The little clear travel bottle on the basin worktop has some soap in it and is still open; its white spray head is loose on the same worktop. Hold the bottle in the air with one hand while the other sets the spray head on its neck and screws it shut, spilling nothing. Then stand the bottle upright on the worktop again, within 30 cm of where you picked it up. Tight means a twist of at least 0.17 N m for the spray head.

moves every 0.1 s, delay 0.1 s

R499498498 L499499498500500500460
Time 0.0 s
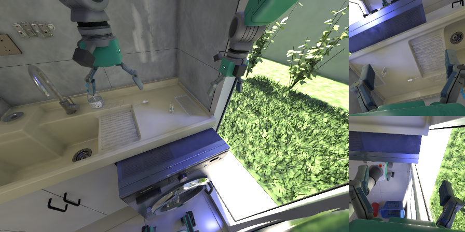C543 R547566351500600500597500524116e548463281 L452548325500600500403500476116e417465252

L501501501501498499460
L503506506502495498460
L506514514504490496500
L510523523507483493460
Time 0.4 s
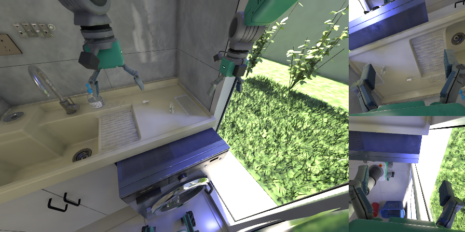C543 R547566351500600500597500524116e548463281 L453550327502600502404502471106e418466253

L513529530508478491466
L515531532509477490500
L515531532509476488500
L515530530508476487500
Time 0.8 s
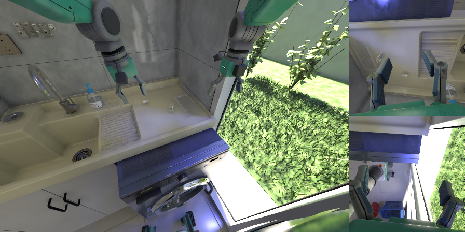C543 R547566351500600500597500524116e548463280 L459563340512598514419518445060e422470260

L513529529507476486500
L513529529507476485500
L512528527506477484500
L512527526505477484500
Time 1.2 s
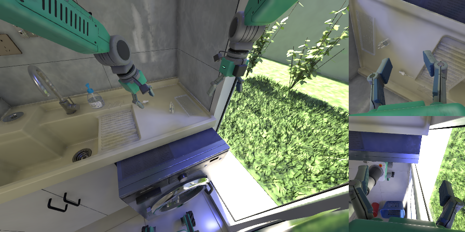C543 R547566351500600500597500524116e548463280 L466576353524593529448538424060e426478269

L511525525505477483500
L512525523504478482500
L511524522504479481500
L510523521503480480500
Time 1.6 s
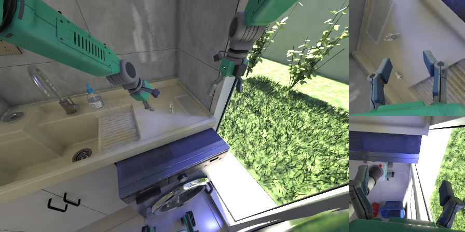C543 R547566351500600500597500524116e548463280 L471588364534584543485550415060e426488277

L510521519502481479500
L509521518502481478500
L509520517501482478500
L508519516500483477500
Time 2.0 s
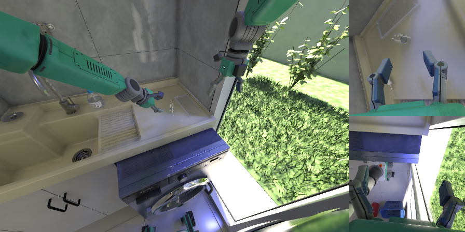C543 R547566351500600500597500524116e548463280 L476597372544571555525550417060e419502285

L508518515500484476500
L507518513500485476500
L506516512499486475500
L506515511499487474500
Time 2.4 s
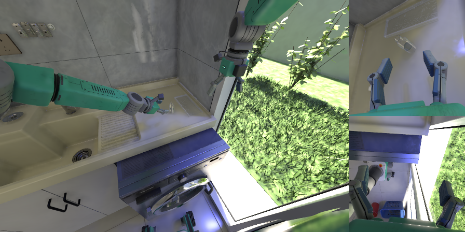C543 R547566351500600500597500524116e548463280 L480606379551556565557535425060e406524290

L505514510499488475500
L504513509498489476500
L502509507499491480500
L500506504500494486500
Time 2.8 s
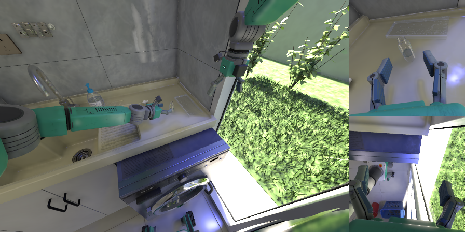C543 R547566351500600500597500524116e548463280 L483612383556540572576508436060e398553289

L499502501500497492500
hold
hold
R500499499
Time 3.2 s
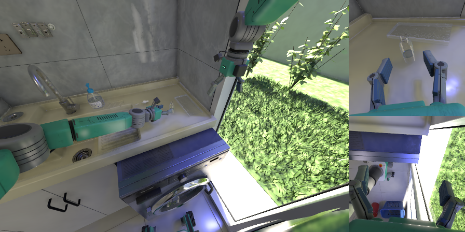C543 R547566351500600500597500524116e548463280 L483614384557535574579500439060e397565286

hold
hold
L499496498
hold
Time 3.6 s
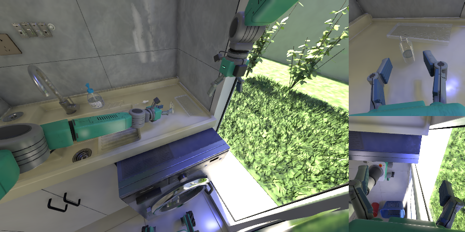C543 R547566351500600500597500524116e548463280 L483614384557535574579500439060e397565286

L499497498
hold
hold
L502501502
L505503506501500499500
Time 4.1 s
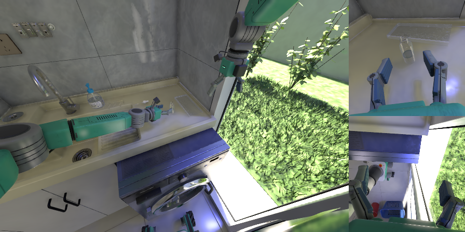C543 R547566351500600500597500524116e548463280 L483613384557535574579500439060e396565286

L510507512
L513509516
L513508516
L511506513
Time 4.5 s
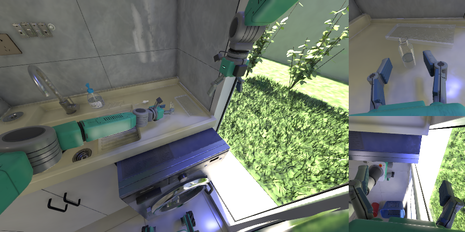C543 R547566351500600500597500524116e548463280 L487617389558534574579500439060e404569287

L508504509
L505503505
L501500502
hold
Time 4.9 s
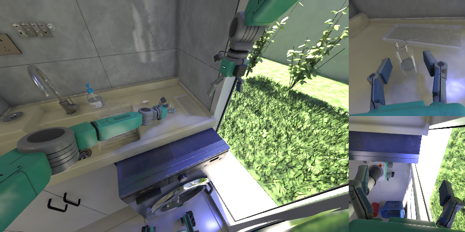C543 R547566351500600500597500524116e548463280 L491620394558534574579500439060e413571288

hold
L499498498500500499460
L500498498500500500460
L499498499500500500460
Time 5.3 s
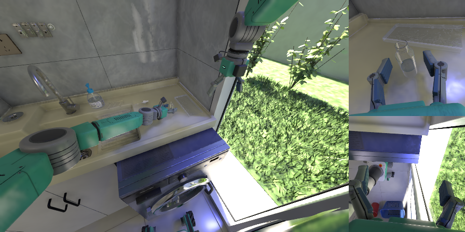C543 R547566351500600500597500524116e548463280 L491620394558534574579500439060e414572288

L499497499500500500460
L499498498500500500462
hold
hold
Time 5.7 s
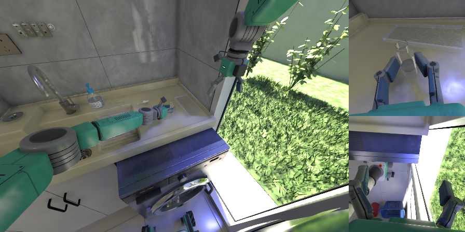C543 R547566351500600500597500524116e548463280 L491620395558534574579500439031e414571288

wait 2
L499492498
L499485498
L500475498
L500467496
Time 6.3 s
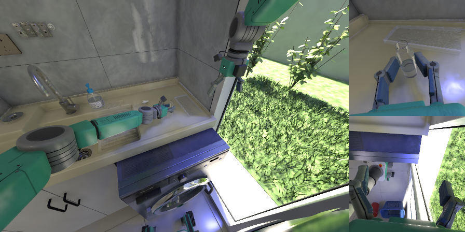C543 R547566351500600500597500524116e548463280 L491617394558534574579500439031e413569289

L501462492
L502464488e489466505
L502472488e493471503
L502480490
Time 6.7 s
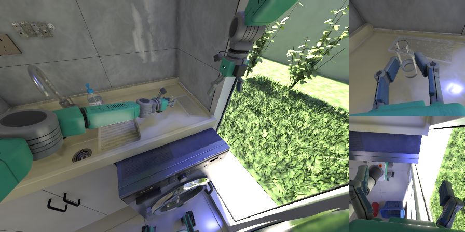C543 R547566351500600500597500524116e548463280 L491603392557534574579500439031e407556291

L500489495
hold
hold
L500497498
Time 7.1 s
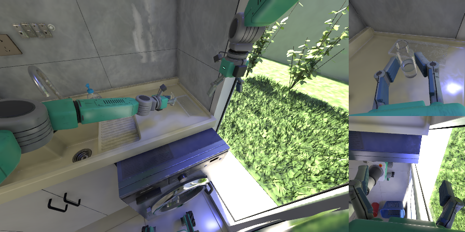C543 R547567351500600500597500524116e548463280 L492599390558534574579500439031e405551291

B500500501
B500502507
B499505519
B499509533
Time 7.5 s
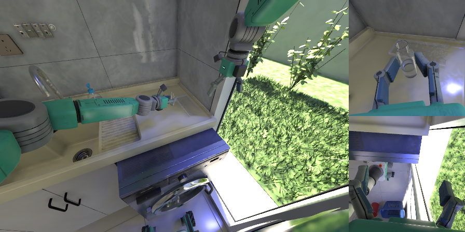C543 R547567351500600500597500524116e548463280 L492599390558534574579500439031e405551291

L495498498 B498513547
B497516558
B497518566
B497519572
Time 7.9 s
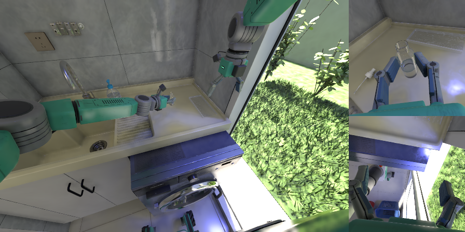C543 R546567350500600500597500524116e546463279 L490599389557534574579500439031e403551291

B496520576
B496520577
B496519574
B496518567
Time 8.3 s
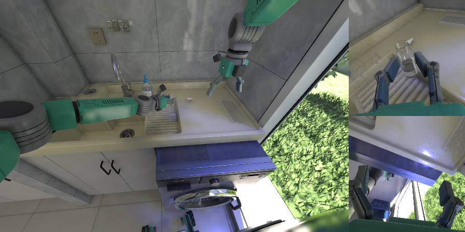C543 R546567351500600500597500524116e548463280 L491599390558534574579500439031e405551291

B497516559
B498513548
B499509537
B499506522
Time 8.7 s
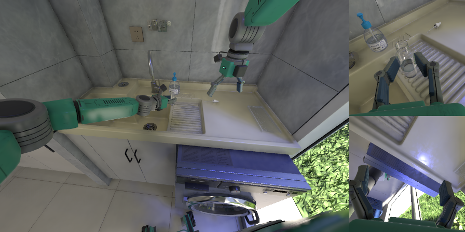C543 R547566351500600500597500524116e549463281 L492599390558534574579500439031e407551292

hold
hold
hold
hold
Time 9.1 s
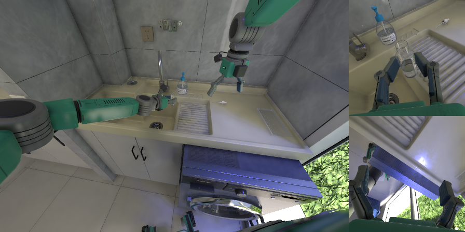C543 R548567351500600500597500524116e549463281 L493599390558534574579500439031e407551292

hold
hold
R502502505501503500460
R507506513501507500460
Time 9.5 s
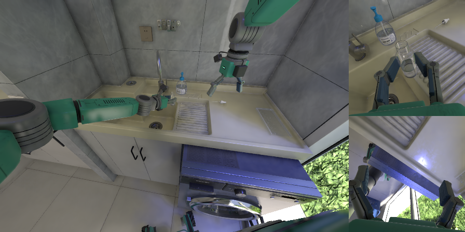C543 R547567351500600500597500524116e548463280 L492599390558534574579500439031e405551291

R515514527502514500460
R521521538503519500500
R525526546503524500460
R527528548504526500460
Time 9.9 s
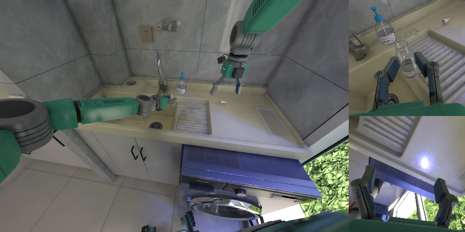C543 R553573362500600502600500505089e549469290 L492599390558534574579500439031e406551292

R527528548505528500468
R525528546505529501500
R523527543505529502500
R522526540506529502500
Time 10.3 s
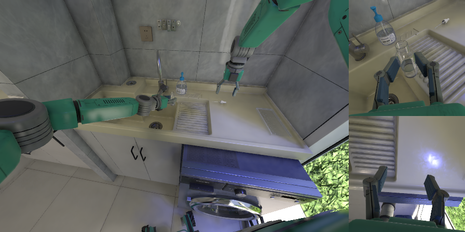C543 R565585382501600506594501466061e551485307 L492599390558534574579500439031e405551291

R520525537506529502500
R518524534505529502500
R516523531505528503500
R514522528506528503500
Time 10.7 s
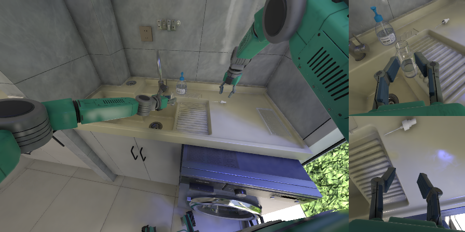C543 R574597399502599512571507430044e554502318 L492599390558534574579500439031e405551291

R512521525506529504500
R510520521506529504500
R508519518506529505500
R507518515506529505500
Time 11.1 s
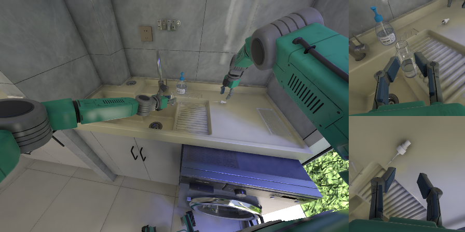C543 R579607410503598518537515408044e557518324 L492599389558534574579500439031e405551291

R505517511505527505500
R502515507505524505500
R501510504504518504500
R500505502503512503500
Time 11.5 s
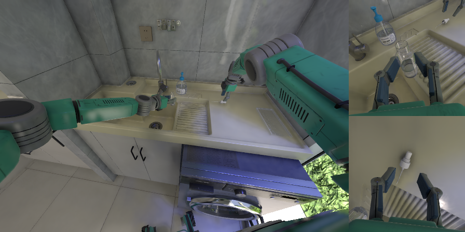C543 R582615416504597523497523403044e559528326 L492599389558534574579500439031e405551291

R500500500
R500498498501502500500
hold
hold
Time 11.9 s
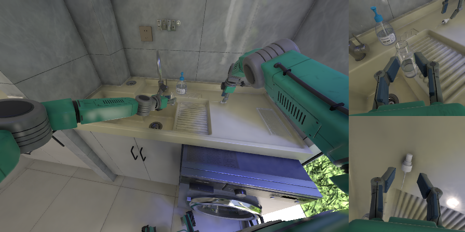C543 R582617417504597525486525404044e559530327 L492599389558534574579500439031e405551291

R499498497
hold
R499500498500500500492
R499503500
